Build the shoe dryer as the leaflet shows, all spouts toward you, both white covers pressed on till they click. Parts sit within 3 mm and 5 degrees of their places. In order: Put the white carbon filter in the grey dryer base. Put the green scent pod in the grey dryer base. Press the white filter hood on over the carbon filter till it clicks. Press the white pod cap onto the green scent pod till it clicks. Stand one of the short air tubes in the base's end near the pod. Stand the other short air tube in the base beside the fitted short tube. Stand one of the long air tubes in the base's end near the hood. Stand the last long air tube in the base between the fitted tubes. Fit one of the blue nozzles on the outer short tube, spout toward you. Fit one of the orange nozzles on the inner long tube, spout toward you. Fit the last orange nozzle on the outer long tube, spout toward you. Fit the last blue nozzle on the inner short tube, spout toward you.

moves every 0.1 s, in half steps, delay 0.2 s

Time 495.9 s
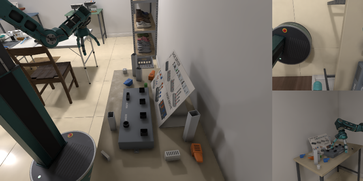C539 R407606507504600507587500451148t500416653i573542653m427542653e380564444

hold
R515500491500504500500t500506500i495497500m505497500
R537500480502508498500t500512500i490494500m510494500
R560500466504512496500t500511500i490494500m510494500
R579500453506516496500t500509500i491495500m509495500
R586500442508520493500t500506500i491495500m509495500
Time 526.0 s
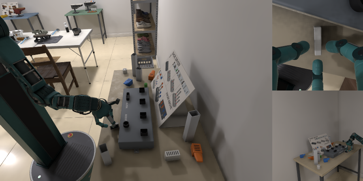C539 R455664379523597500477506403027t500478652i519511653m482511653e379618391

R500504500t500505500i495497500m505497500
Rt500505500i495497500m505497500
Rt500505500i495497500m505497500
Rt500501499i497498498m503498498
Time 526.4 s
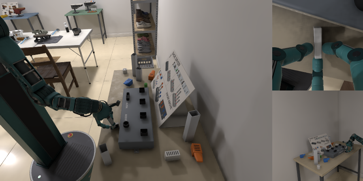C539 R455666379523597500477506403014t500484653i514508653m487508653e379618391

Rt500504497i493496495m507496495
Rt500508495i489493493m511494493
R500498500t500510495i488493493m512493493
R500486504496494496500
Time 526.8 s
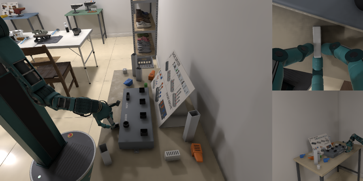C539 R455666380523597500477506403011t500485652i512507652m489506652e379618391

R503472508493486492500i488493493
R503474508489474489500t500510496
R503482508483466487500i487492493
R503488512479460485500
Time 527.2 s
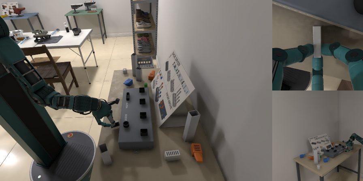C539 R455662380527596499485503401009t500486652i512507652m490506652e378618392

R503492514477460485500t500510495
R503492514477460485500
R505492514477460487500
R505494516475460490500
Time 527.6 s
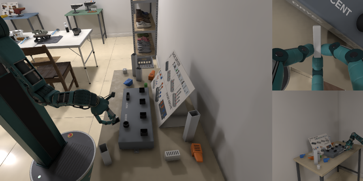C539 R456659383539592493514487402009t500486652i512507652m490506652e377619394

R505496518475460488500
R505496518475462488500i488491492
R503494518473462490500i488491492
R503494518473462490500i488491492
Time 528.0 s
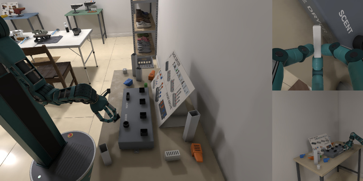C539 R458658386550586490540467415009t500486652i512507652m490506652e375620397

R503492516473462490500i488491493
R503492518473462490500i488491493
R503492518471462492500i488491493
R503490518471462492500i488491492
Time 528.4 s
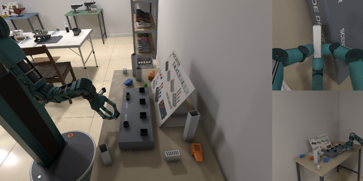C539 R459656390560579489558447438009t500486652i511507652m490506652e373621400

R503490520471462492500i488491492
R503490520472462494500i488491492m510493494
R501488520472462496500i488491493
R501486522472462496500i488491493
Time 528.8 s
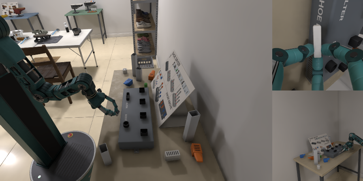C539 R460654394568573492568433471009t500486652i511507652m490506652e371622403

R503488522472462498500i488491492m510493494
R505488522472462500500i488490492m510493494
R506486524472460500500i488490492m510493494
R506486526472460502500i488490492m510493494
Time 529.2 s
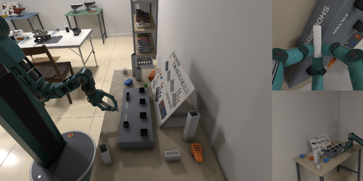C539 R460651399571570497570429507009t500486652i511507652m490506652e370622405

R506486526472462502500i489490492m510493494
R508486526472462504500i489490492m510493494
R508488524474464506500i489490492m510493494
R505494514484478503500i489490493m510493495
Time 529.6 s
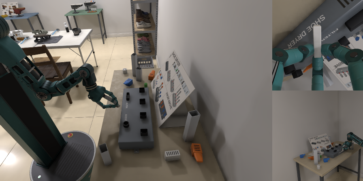C539 R461648405570571503564435542009t500486652i511507652m490506652e372621407

R500498504494494500500i489490493m509493495
Ri489490492m510493494
Ri489490493m510493494
R502500502498498500500i489490493m510493494
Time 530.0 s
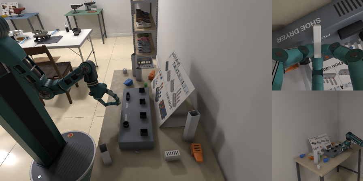C539 R462647407568573505558442556009t500486652i512507652m490506652e373621408

R505496510488484503500i489490493m509493494
R509490519478468505500i489490493m509493494
R512488525472462508500t500511494i489490493m509493494
R512490527471462510500i489489492m509493494
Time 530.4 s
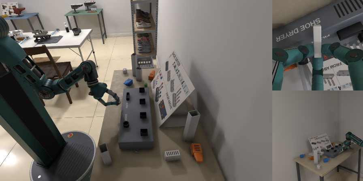C539 R463646409567574506554446565009t500486652i512507652m490506652e374621409

R514490525473462510500i489489492m509493494
R514492523473462510500i489489492m509493494
R514492523473462510500i489489493m509493495
R514492525473462512500i489489493m509493495
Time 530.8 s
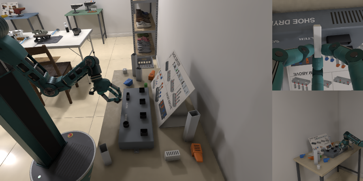C539 R465644415559580508534466587009t500486652i512507652m490506652e379619412

R516492523473462512500i489489493m509494495
R515494521473462514500i489489492m509493494
R515494521475462514500i489489492m509493494
R515494521475462514500i489489492m509493494
